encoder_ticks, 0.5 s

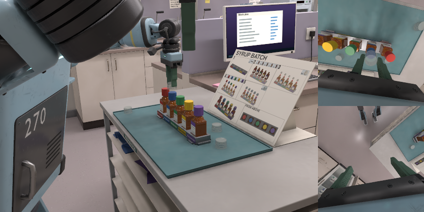R joints 126 18 -73 84 -69 115 -106, 427 -75 400, 0 0 -100, 0 100 0, 110. L joints 95 89 -74 105 -88 97 -140, 361 532 173, 0 0 -100, -42 91 0, 36. Torso joints 494. Base. Camera 424 -631 457, -10 95 -31, 100 9 -5
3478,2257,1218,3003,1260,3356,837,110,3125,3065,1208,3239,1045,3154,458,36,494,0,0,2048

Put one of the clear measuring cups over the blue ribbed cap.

3478,2257,1218,3004,1260,3356,837,110,3116,3066,1202,3240,1041,3137,458,30,494,0,0,2048
